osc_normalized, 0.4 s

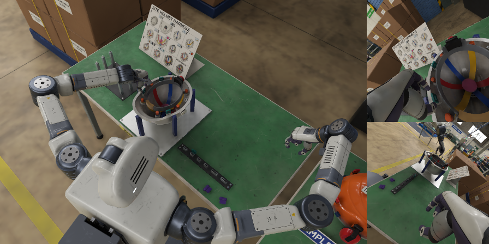R 583 -405 1041, -7 0 -100, 15 99 -1, 23, tips 15 21 124, 16 73 125, 6 44 74, -10 41 66, -22 39 59. L 614 348 975, 1 1 -100, -99 -13 -1, 20, tips 16 -22 124, 16 -69 126, 6 -45 64, -10 -43 57, -22 -41 52. Base. Camera -155 -296 2113, 49 27 -83, 48 -88 0

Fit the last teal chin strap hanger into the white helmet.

[-0.096, 0.528, -0.279, 0.011, 0.091, 0.030, 0.53, 0.000, 0.000, 0.000, 0.000, 0.000, 0.000, 0.000, 0.000, 0.000, 0.000, 0.000, 0.000, 0.000, 0.000, 0.000, -0.078, 0.344, 0.293, 0.000, 0.000, 0.000, 0.59, -0.006, -0.016, 0.000, -0.006, 0.002, -0.001, 0.000, 0.000, 0.033, 0.001, 0.008, 0.032, 0.002, 0.008, 0.018, 0.000, 0.000, 0.000]
